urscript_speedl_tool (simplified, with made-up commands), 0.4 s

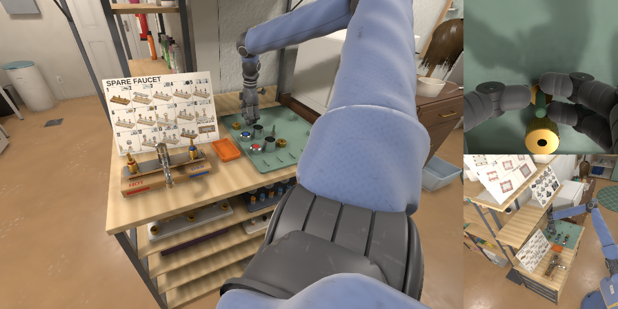R 80 495 909, 0 100 0, 37 0 -93, 10, tips 0 -20 159, 15 8 160, -15 17 160. Base. Head -56 37. Camera 519, 0 61 79, 100 0 0

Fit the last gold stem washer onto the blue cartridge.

speedl(in_tool([-0.001, 0.000, -0.052, 0.00, 0.00, 0.00]), a=5)
rq_move(244)
set_thumb([0.000, 0.000, 0.000])
set_index([0.000, 0.000, 0.000])
set_middle([0.000, 0.000, 0.000])
set_base([0.000, 0.000, 0.000])
set_head([0.00, 0.00])
